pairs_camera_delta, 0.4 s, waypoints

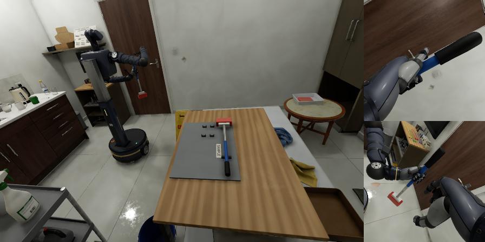R -508 -702 2095, 8 81 58, -65 -40 65, 41, tips 15 8 124, 15 85 125, 7 43 74, -10 40 66, -21 39 60. L -577 -711 2249, 82 -55 17, 46 45 -77, 0, tips 65 -97 78, 22 -39 60, 5 -39 53, -12 -38 48, -28 -38 58. Base. Camera 1583, -14 -85 -51

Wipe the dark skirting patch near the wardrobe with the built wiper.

R: position x=+0 y=+0 z=+0 grip=+1 thumb thumb_x=+0 thumb_y=+0 thumb_z=+0 index index_x=+0 index_y=+0 index_z=+0 middle middle_x=+0 middle_y=+1 middle_z=-1 ring ring_x=+0 ring_y=+1 ring_z=+0 little little_x=+1 little_y=+0 little_z=-1 | L: position x=+0 y=+0 z=+0 rotation rx=-0.1 ry=-0.1 rz=+0.2 thumb thumb_x=+0 thumb_y=+1 thumb_z=+1 index index_x=+0 index_y=-2 index_z=-3 middle middle_x=+0 middle_y=-5 middle_z=+0 ring ring_x=+0 ring_y=-3 ring_z=-2 little little_x=+0 little_y=-2 little_z=-2 | base forward=+11 left=+0 turn_left=-0.7
